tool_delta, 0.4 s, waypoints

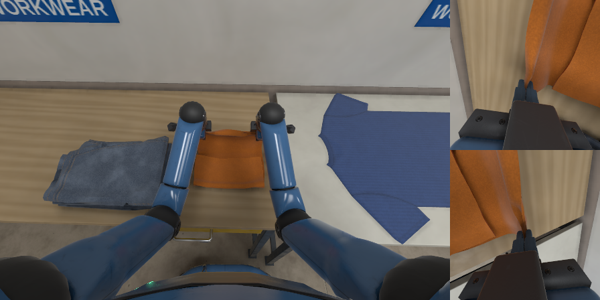R 138 644 534, 1 90 43, 3 -43 90, 6. L -93 644 539, 1 90 43, -2 43 -90, 5. Base. Head 0 55. Camera 1545, 0 82 57, 100 0 0

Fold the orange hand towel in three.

R500467483487500500499 L499533484513500500501 E501500
